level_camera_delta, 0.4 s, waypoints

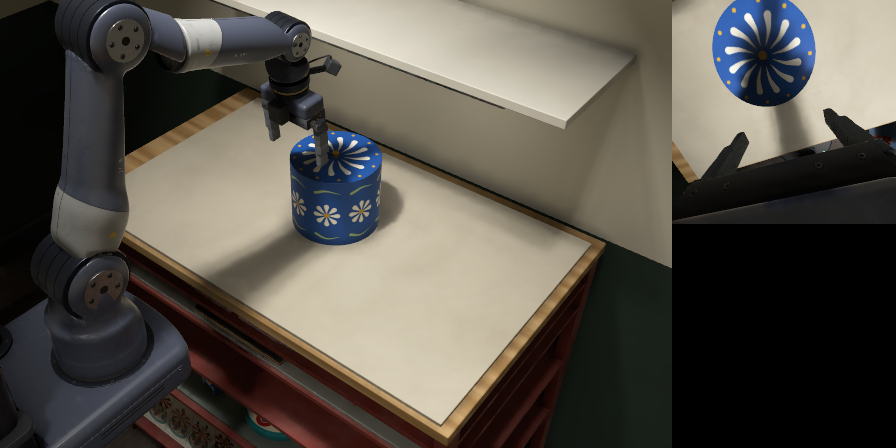R -69 791 1180, 6 99 8, 74 1 -67, 110. Base. Camera 1038, 0 64 77, 100 0 0

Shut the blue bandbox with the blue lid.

done
